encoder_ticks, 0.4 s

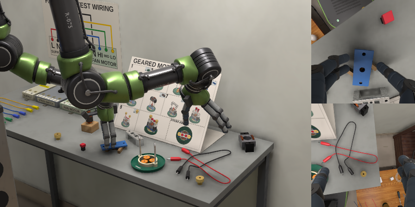R joints 22 0 98 36 -101 55, 494 -311 183, 33 -7 -94, 19 -97 14, 126, tips 0 -75 146, 12 74 147, -12 74 147. L joints -42 0 74 -38 -88 -67, 374 50 40, 0 -1 -100, 42 91 -1, 50, tips 0 34 145, 12 -33 147, -12 -33 147. Torso joints 832. Base. Camera -538 -1267 855, 60 69 -39, 74 -67 -4
2299,2044,3158,2459,897,2673,126,0,-75,146,12,74,147,-12,74,147,1575,2043,2887,1620,1052,1291,50,0,34,145,12,-33,147,-12,-33,147,832,0,0,2048

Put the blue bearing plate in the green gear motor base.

2299,2043,3159,2459,897,2673,126,0,-75,146,12,74,147,-12,74,147,1575,2056,2841,1618,1079,1312,50,0,34,145,12,-33,147,-12,-33,147,832,0,0,2048
